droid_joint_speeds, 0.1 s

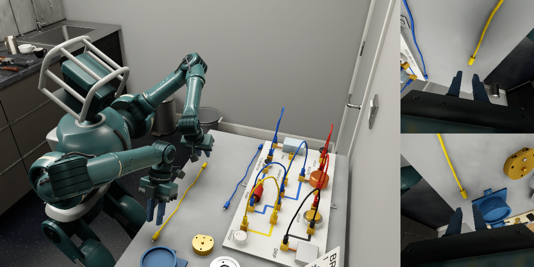R joints 134 27 -118 119 -64 94 -3, 347 -170 76, 1 -44 -90, 98 -15 9, 24. L joints 132 29 -119 119 -69 97 -10, 365 194 76, 5 49 -87, -100 -5 -9, 24. Torso joints 275. Base. Camera 749 -781 844, -32 78 -54, 93 37 -2

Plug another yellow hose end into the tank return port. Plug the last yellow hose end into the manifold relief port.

[-0.20, -0.26, -0.14, -0.09, -0.08, 0.17, -0.18, 0.78, -0.18, -0.27, -0.14, -0.04, -0.11, 0.14, -0.14, 0.78, 0.000, 0.000, 0.000, 0.00]
